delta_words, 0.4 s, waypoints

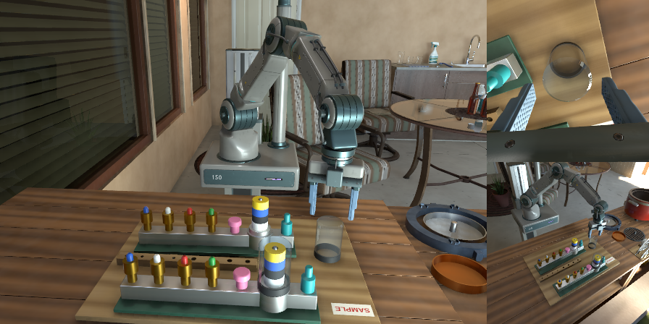R 199 379 717, 0 100 0, 96 0 -30, 73. Base. Camera 1308, 0 34 94, 100 0 0

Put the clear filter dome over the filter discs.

R down 46 tipaway 0 B500500500
